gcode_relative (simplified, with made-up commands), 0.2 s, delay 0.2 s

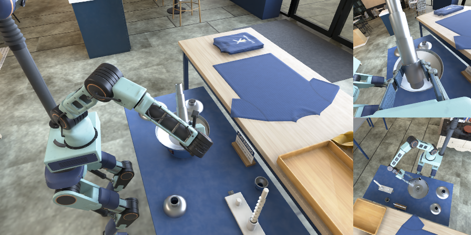R 491 -118 261, 5 85 -53, 100 -6 0, 54. Base. Camera 305 -819 991, 16 71 -68, 97 -25 -4

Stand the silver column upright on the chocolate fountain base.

G91 G1 X3.7 Y30.2 Z-10.3 A5.2 B-0.8 C-5.6 S42.4
